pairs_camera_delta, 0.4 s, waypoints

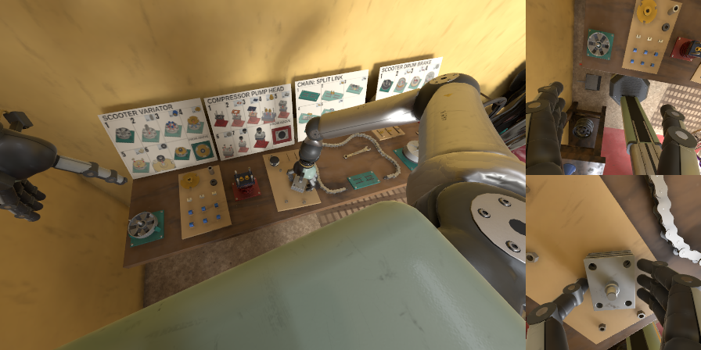R 173 32 818, 2 54 84, 92 31 -22, 65, tips 0 -43 145, 23 40 147, 0 40 147, -23 40 147. L -370 33 353, 0 55 84, 92 -33 21, 126, tips 0 76 145, 23 -74 147, 0 -74 147, -23 -74 147. Base. Head -23 57. Camera 736, 0 -54 -84

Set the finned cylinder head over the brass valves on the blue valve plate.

R: position x=+0 y=+0 z=+0 grip=-12 thumb thumb_x=+0 thumb_y=+4 thumb_z=+0 index index_x=+0 index_y=-8 index_z=+0 middle middle_x=+0 middle_y=-8 middle_z=+0 ring ring_x=+0 ring_y=-8 ring_z=+0 | L: position x=+0 y=+0 z=+0 rotation rx=+0.0 ry=+0.1 rz=+0.0 | base forward=+0 left=+0 turn_left=+0.0
